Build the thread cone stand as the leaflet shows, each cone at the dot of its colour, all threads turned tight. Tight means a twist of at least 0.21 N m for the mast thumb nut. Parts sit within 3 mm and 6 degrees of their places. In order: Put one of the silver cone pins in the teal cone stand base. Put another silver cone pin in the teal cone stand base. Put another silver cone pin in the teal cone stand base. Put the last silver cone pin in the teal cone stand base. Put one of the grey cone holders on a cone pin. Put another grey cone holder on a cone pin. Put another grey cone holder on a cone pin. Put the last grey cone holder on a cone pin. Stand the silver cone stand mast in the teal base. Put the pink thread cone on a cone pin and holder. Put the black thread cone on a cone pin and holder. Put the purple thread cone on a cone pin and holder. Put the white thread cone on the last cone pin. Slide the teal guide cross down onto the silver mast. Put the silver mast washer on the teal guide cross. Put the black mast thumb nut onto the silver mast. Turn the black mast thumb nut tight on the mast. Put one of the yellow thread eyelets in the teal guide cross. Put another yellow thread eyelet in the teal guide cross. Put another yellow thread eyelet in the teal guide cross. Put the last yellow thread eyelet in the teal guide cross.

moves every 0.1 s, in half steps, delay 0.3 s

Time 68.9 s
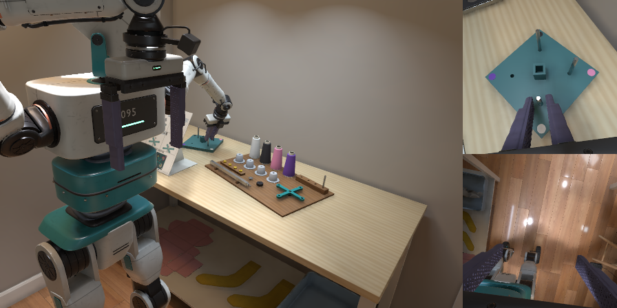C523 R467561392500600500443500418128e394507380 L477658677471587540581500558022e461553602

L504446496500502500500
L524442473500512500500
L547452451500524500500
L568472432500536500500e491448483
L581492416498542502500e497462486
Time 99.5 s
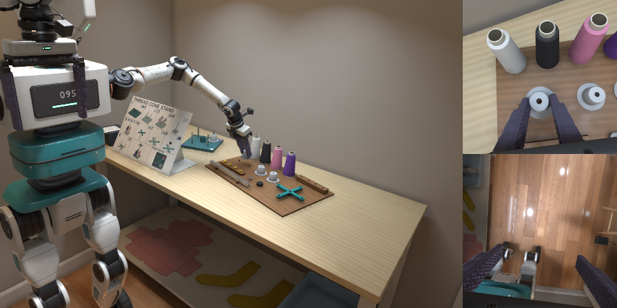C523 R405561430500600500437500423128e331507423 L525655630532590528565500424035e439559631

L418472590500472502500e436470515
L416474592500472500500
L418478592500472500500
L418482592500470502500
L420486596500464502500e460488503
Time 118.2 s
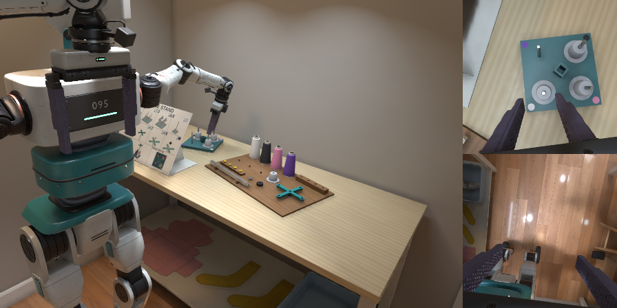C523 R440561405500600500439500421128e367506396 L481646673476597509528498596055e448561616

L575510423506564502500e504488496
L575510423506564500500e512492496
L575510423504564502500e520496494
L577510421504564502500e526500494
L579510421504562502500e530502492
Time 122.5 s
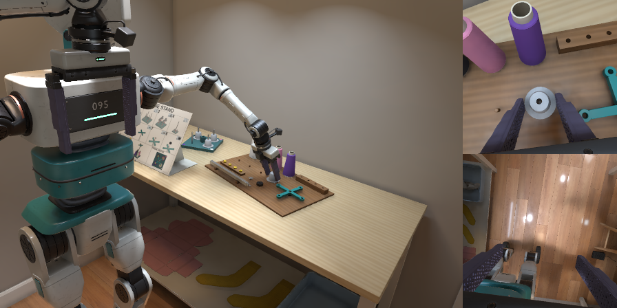C523 R440561405500600500439500421128e367507397 L557666592535591524559499419055e476565603

L500500500500500500490
L500498500500500500490
hold
L500500500
hold
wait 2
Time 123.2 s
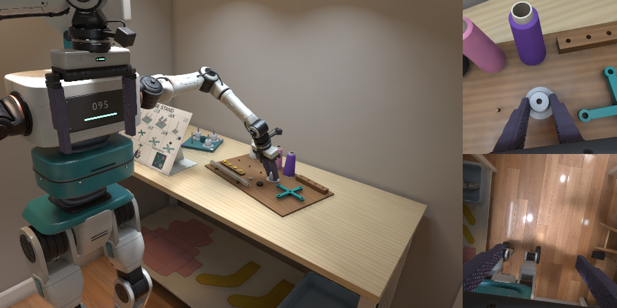C523 R440561405500600500439500421128e367507397 L557666592535591524559499419036e476565603

hold
L500472500
L494448506500496500500
L466450534500480500500
L436464562500462500500e456478526
L419474577500452502500
L411484583500448502500
L405488587502446502500
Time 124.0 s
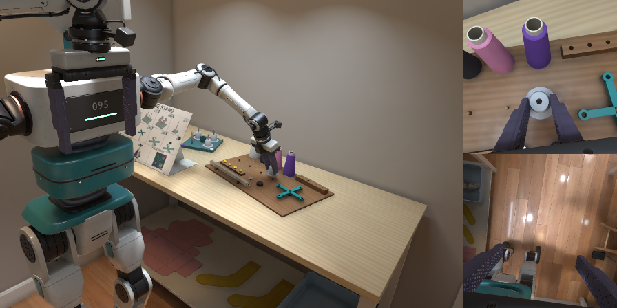C523 R440561405500600500439500421128e367507397 L553658595533590527564499424036e472561606

L405486587500444500500
L405484587500444500500e448476514
L407486585500446502500e450482512
L407486583500446502500e454480508
L407486583500446502500e456480506
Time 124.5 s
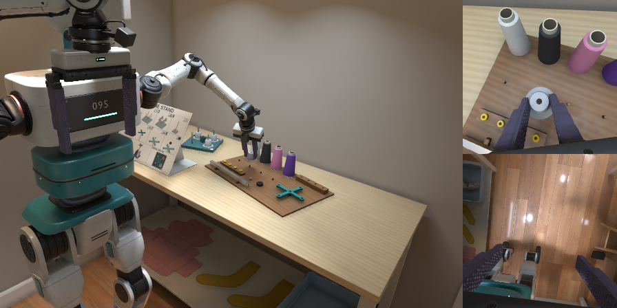C523 R440561405500600500439500421128e367507397 L529652618516590539593499464036e457552612

L405486581500446502500e460482504
L407486581500446500500e462488504
L407486581502446500500e462494504
L407486579502446500500
L407484579500446502500
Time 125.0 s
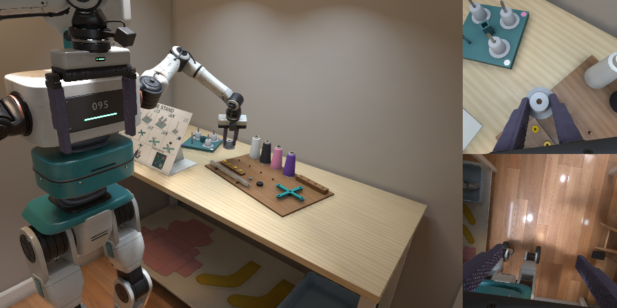C523 R440561405500600500439500421128e367507397 L502649642493591541599500516036e444547614

L407484579500446502500e480508504
L409486579500446500500e484516506
L411486577502446500500e492522506
L415486573502450500500
L426490563502456502500
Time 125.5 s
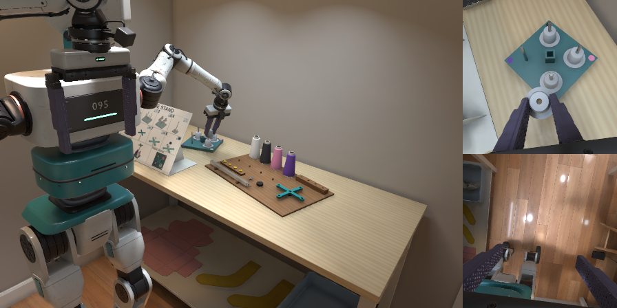C523 R440561405500600500439500421128e367507397 L476644664473591532577500564036e435547615

L452508544502470502500
L478526522502486500500
L494520510
hold
hold
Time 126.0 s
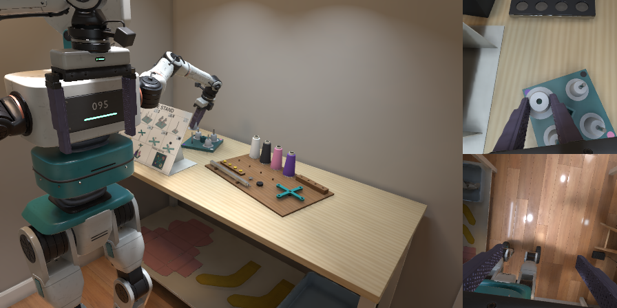C523 R440561405500600500439500421128e367507397 L455643682462591517542500591036e436555617

hold
L500500500
L498504500500500502500
L498510498
L500512498
L500512500
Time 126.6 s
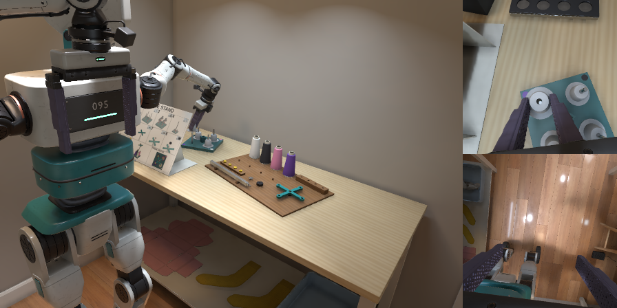C523 R440561405500600500439500421128e367507397 L455645683461591518540499592036e437557617

L500510500
L502510500
hold
L500502500
hold
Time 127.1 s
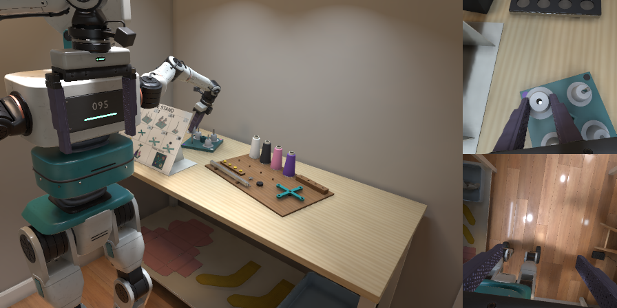C523 R440561405500600500439500421128e367507397 L454648683461590517540500592036e438559617

hold
hold
L500516500
L500532500
L502538500
L502538500
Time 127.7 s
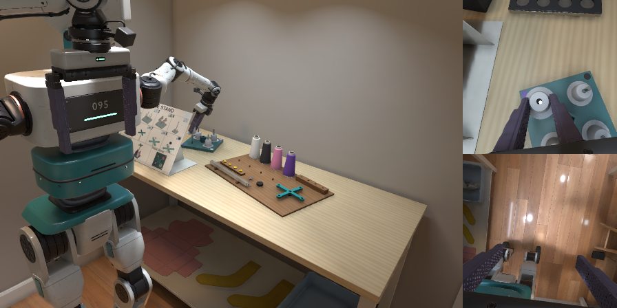C523 R440561405500600500439500421128e367507397 L454650683461590518540500592036e438559617

L502538500500500500500
L500536500
L500528500
L500520500
hold
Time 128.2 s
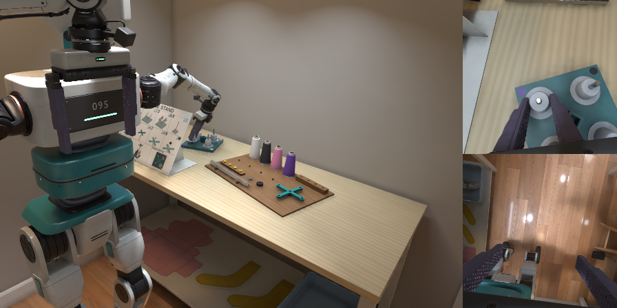C523 R440561405500600500439500421128e367507397 L454660683460590517540500592036e441566617

L500502500
hold
hold
hold
L500500500500500500519
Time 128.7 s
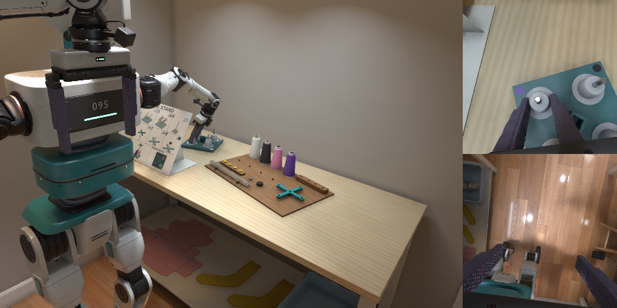C523 R440561405500600500439500421128e367507397 L454664683460590517540500592036e442569617

hold
hold
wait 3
L500474500
L500446500500500500480
L502422494e478448502
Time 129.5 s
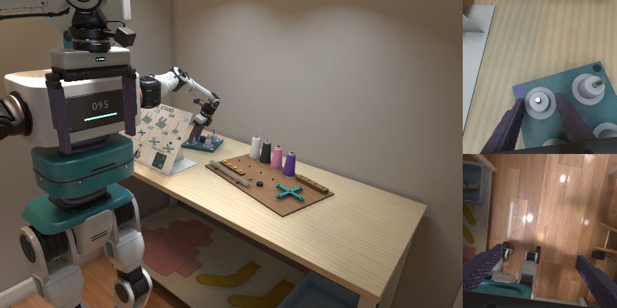C523 R440561405500600500439500421128e367507397 L454664683460590517540500592055e442569617

L510414482500502502500
L528448452502508504500
L549492416504514506500
L557512400504516508500e510464492
L557516398504516508500e520480494
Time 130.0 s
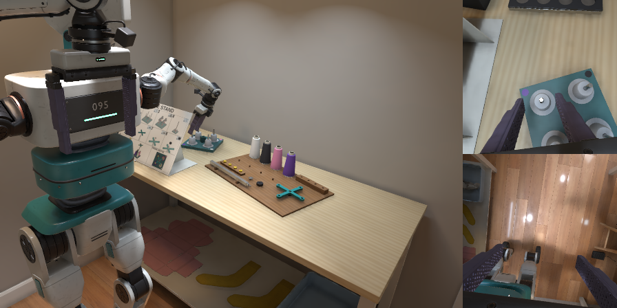C523 R440561405500600500439500421128e367507397 L455648682460590518541500591051e438558617

L557518400504518508500e532490494
L559518400504518508500e540500494
L559516400504516508500
L557516402504516508500
L557516402504516508500
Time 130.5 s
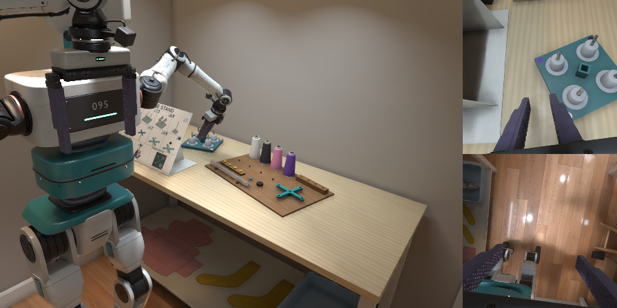C523 R440561405500600500439500421128e367507397 L470649656458586529555498584035e441548615

L559516400504516506500e564532486
L559516400504516506500e562540484
L557514402504518508500e570544477
L555514408506516508500e568546472
L549514418504514506500
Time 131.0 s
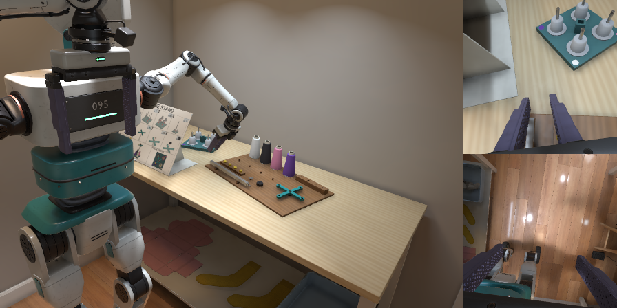C523 R440561405500600500439500421128e367507397 L487654628458581540568499573035e457552612

L534520442502510504500
L518526468502506502500
L508518488
L502506496
hold
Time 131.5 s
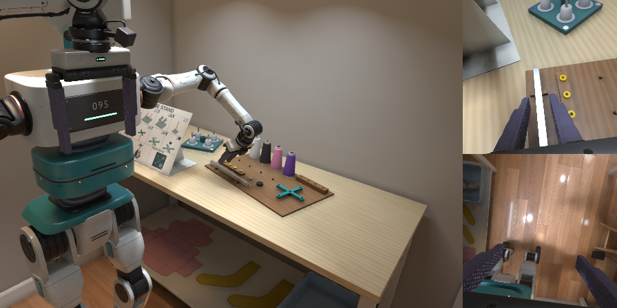C523 R441561405500600500439500421128e367507397 L500658605459577549578500563035e475564604

hold
hold
L500504500
L500508498
L500510498
L500510498
